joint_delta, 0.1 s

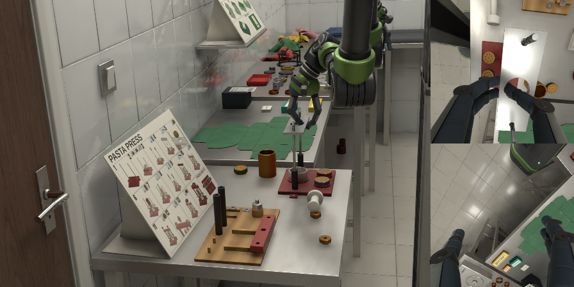R joints 85 11 115 -29 -96 -141, 66 -680 1109, 0 0 -100, 70 71 0, 126, tips 0 -75 146, 12 74 147, -12 74 147. L joints -76 11 91 -40 -94 -111, 260 -201 976, 0 8 -100, 100 1 0, 2, tips 0 10 143, 12 -10 146, -12 -10 146. Torso joints 787. Base. Camera 37 1556 1522, 26 -91 -32, -96 -26 -7

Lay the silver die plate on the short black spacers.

Rm500500500 L499496429499559549498t500466476i500534478m500534478 B500500500
